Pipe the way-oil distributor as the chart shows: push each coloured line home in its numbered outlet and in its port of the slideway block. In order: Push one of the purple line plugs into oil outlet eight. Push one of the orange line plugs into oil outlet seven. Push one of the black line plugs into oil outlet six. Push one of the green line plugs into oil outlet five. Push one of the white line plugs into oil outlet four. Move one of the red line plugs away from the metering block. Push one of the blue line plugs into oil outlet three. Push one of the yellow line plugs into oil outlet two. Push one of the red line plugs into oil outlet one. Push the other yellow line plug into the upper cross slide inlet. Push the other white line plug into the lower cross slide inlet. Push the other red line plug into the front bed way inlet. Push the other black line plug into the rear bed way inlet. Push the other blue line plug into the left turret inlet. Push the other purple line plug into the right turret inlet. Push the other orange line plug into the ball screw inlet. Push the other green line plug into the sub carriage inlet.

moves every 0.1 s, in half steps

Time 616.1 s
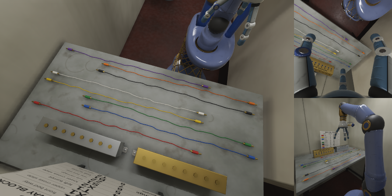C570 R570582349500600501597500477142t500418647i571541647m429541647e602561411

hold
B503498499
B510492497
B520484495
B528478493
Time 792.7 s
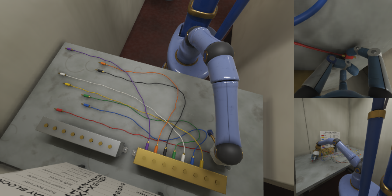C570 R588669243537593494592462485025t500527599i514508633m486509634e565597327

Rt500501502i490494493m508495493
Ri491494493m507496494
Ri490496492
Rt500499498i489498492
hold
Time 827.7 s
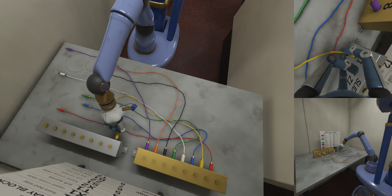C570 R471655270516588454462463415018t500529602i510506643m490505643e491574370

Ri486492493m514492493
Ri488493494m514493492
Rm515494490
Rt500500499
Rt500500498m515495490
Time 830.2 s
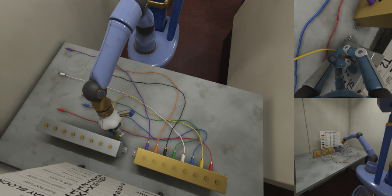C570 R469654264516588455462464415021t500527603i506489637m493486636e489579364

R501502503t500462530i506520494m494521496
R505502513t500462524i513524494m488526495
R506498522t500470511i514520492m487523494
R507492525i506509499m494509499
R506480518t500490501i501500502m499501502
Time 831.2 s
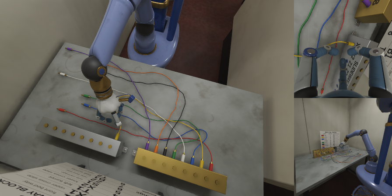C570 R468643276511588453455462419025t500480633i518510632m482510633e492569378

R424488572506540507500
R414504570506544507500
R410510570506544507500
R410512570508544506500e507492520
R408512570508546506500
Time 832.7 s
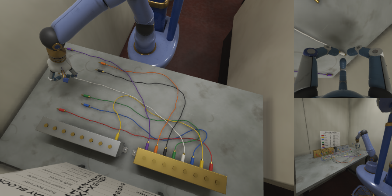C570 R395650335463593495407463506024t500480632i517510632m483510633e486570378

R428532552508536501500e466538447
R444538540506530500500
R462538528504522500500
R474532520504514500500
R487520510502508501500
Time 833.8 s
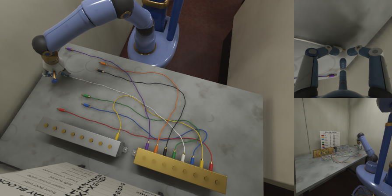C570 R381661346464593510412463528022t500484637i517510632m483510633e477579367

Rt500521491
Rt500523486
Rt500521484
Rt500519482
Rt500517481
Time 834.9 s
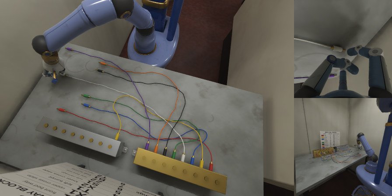C570 R381661346464593510412463528029t500528601i517510632m483510633e477579367

R509504499
R511506500502498501500t500500501
R509506499t500501502
R509506499
R508506501t500500498
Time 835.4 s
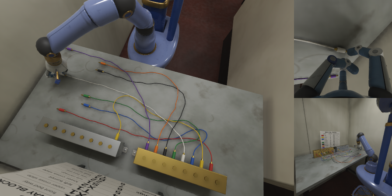C570 R383662346463593510411462527030t500528602i517510632m483510633e479579367

R510506502501498498500
R509506499
R509508499
R509508499
R506508500t500500501
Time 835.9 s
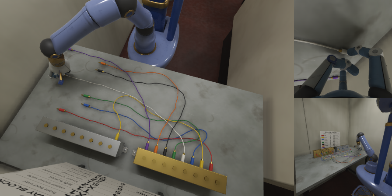C570 R386664346464593510411463526029t500528599i517510632m483510633e480578367

R504510502
R502510501t500500502
R502510501t500500502
R502510501
R500508500t500500498
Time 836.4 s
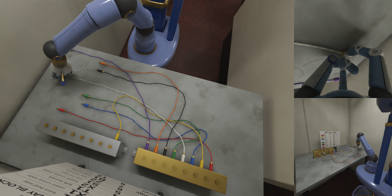C570 R387667346464593510411463526029t500528602i517510632m483510633e480579367

R500506500
R500506500
R500506500
R500506500
R500506500t500500501
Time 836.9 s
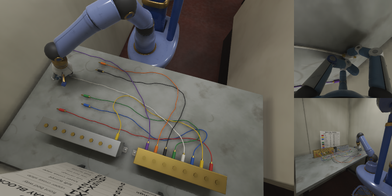C570 R387669346464593510411463526030t500528599i517510632m483510633e480579366

R500506500
R500506500t500500502
R500500500t500500502
hold
Rt500500498
hold
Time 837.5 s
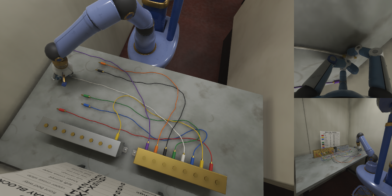C570 R387669346464593510411463526029t500528602i517510632m483510632e480579366

hold
hold
R501498498
R501496498
Rt500500501
Rt500500502
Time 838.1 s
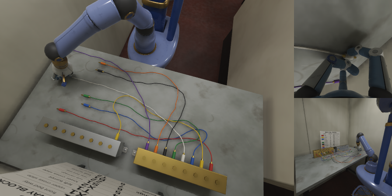C570 R387669346464593510411463526030t500528599i517510632m483510633e480579366

Rt500500502
hold
Rt500500499i495497502m505497502
Rt500499498
Ri491495495m509495495
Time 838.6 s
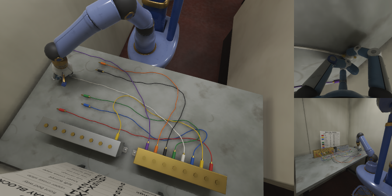C570 R387669346464593510411463526025t500528600i514509634m485509634e480579366

Ri490494493m510494493
Ri490494493
Rt500501500i490496492
Rt500501501
Rt500501502i490499493
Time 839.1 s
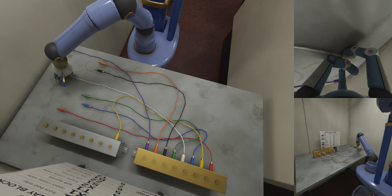C570 R387669346464593510411463526020t500527599i512503631m487504632e480579366

hold
hold
R500482500500498500500t500499498
R503462499500494500500
R511442494497482501500
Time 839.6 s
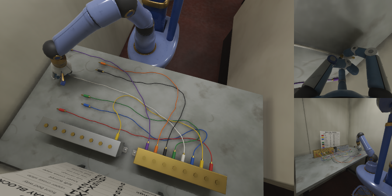C570 R387665346464593510410463524020t500527600i512503631m487503631e481578368

R523432481494468500500
R552446459492458499500
R576468437490452498500
R589486427491450496500
R593496424490448494500
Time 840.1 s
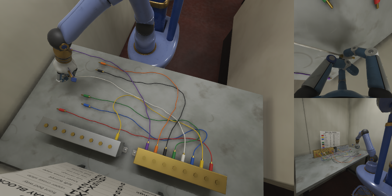C570 R402653332465593488407464491020t500527599i512503631m487504631e488567382

R593500422490448494500
R593500424492448494500
R593500424492448492500
R593500422491448490500
R593500422491448490500
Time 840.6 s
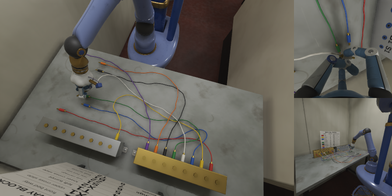C570 R428653311482593468420467450020t500527599i512503631m487504631e490565388

R593502424493448491500
R593502424494448489500
R591502423495448487500
R586502423495450487500
R580504427496454490500
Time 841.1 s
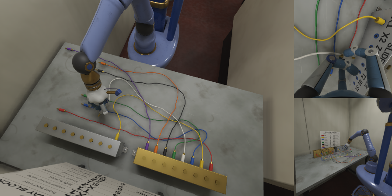C570 R454653289508592461449470419020t500527599i512503631m487504631e488569380

R563508433497466492500
R543514438499478493500
R518518451498488495500
R501518466
R496512483
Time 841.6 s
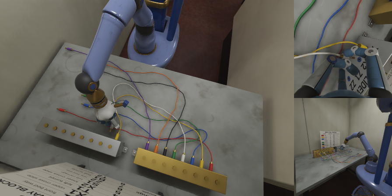C570 R464656276519591463464471411020t500527599i512503631m487504631e486576369

hold
R500500500
hold
hold
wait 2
R499496493497502501500
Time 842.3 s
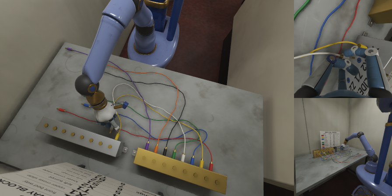C570 R463658274519590462464471412019t500527599i512503631m487504631e485576368

R497494486492504503500
R495496485490504502500e509500499
R495496485492504503500e507500499
R495500487e502502496
R494502493
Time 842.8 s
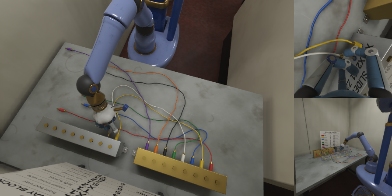C570 R462657270516588456462465415020t500527599i512503631m487504631e486576367

R494504493498500499500
R496506494
R495506496
R495504496
R496500494
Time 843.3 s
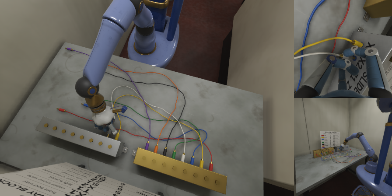C570 R461658269516588456462464415019t500527599i512503630m487503631e485578366

R498498495
R499496493
R498496490497502501500
R498498490
R497498492
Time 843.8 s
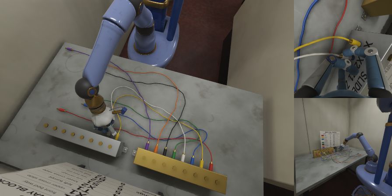C570 R461658267516588455461463415019t500527599i512502630m487502630e485578365

R497498492
R497500492
hold
hold
hold
Ri507504501m495503499
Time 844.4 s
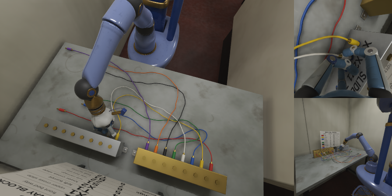C570 R460658267516588455461463415019t500527599i512501629m487501630e485579365

Rt500500499i509509507m491509507
Ri507512507m493512507
Ri506510506m495510506
Ri499502503m502502503
Rt500500501i495497502m504497502
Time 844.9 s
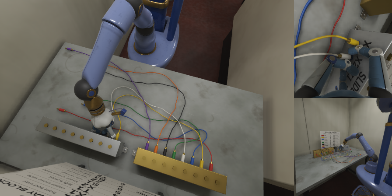C570 R460658266516588454461463415033t500527598i519511636m480512636e485579365

Rt500501502i495496502
Ri495496501m502498502
Rt500501502i499499502m501499502
Rt500501502i501501503m501500502
Ri502502503m500500503
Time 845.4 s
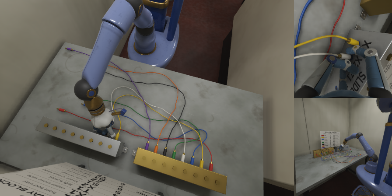C570 R460658266516588454461463415027t500528602i515508640m484509640e485579364

Rt500500501i502502503m500501503
R500498504i504503505m497502505
R503488523500498500500t500499499i504503505m496503505
R505480539i504502504m496502504
R505484535t500500499i502501502
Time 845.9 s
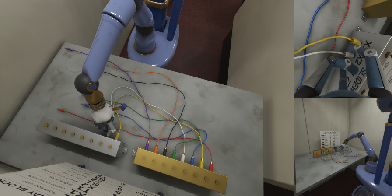C570 R461655271516587454462462415035t500528601i521512646m479512646e486576369

R501492518
Rt500500501
R499498502
hold
Rt500500501
Ri491495500m509495500
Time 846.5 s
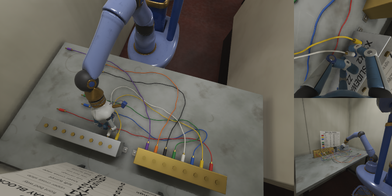C570 R461654273516588455462463415035t500528602i521512647m479512647e486574371

Ri485491494m515491494
Ri484491493m516491493
Ri484491491m516491491
Ri486492493m514492493
Ri486493492m514493492
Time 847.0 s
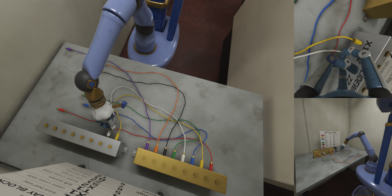C570 R461654273516588455462463415012t500528603i507502642m493502641e486574370

Ri485494490m516495490
Rt500500499m518496488
R501500503t500500498i485495490
Rm517496488
Rm517496488
Ri485494490
Rt500500501
R500500500
R498500495t500500502
